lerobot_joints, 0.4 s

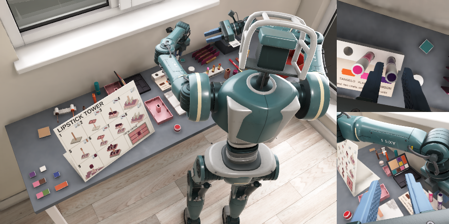R joints 91 19 -100 73 -11 43 -85, 523 108 346, -10 95 -29, 99 11 0, 38. L joints 80 22 -96 45 -97 71 -122, 641 243 122, 13 8 -99, 53 -85 0, 29. Torso joints 480. Base. Camera -708 367 1366, 60 -4 -80, -3 -100 2
{"right_j1.pos": 90.8, "right_j2.pos": 19.4, "right_j3.pos": -100.4, "right_j4.pos": 72.6, "right_j5.pos": -11.4, "right_j6.pos": 42.7, "right_j7.pos": -85.2, "right_grip.pos": 35, "left_j1.pos": 79.7, "left_j2.pos": 21.8, "left_j3.pos": -96.4, "left_j4.pos": 45.2, "left_j5.pos": -97.2, "left_j6.pos": 71.3, "left_j7.pos": -121.9, "left_grip.pos": 26, "t1.pos": 479.5, "forward.pos": 0.0, "left.pos": 0.0, "turn_left.pos": 0.0}

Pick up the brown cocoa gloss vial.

{"right_j1.pos": 90.8, "right_j2.pos": 19.4, "right_j3.pos": -100.4, "right_j4.pos": 72.6, "right_j5.pos": -11.4, "right_j6.pos": 42.7, "right_j7.pos": -85.2, "right_grip.pos": 35, "left_j1.pos": 82.1, "left_j2.pos": 23.5, "left_j3.pos": -96.0, "left_j4.pos": 48.6, "left_j5.pos": -96.8, "left_j6.pos": 74.4, "left_j7.pos": -116.9, "left_grip.pos": 26, "t1.pos": 479.5, "forward.pos": -0.1, "left.pos": 0.1, "turn_left.pos": 0.0}
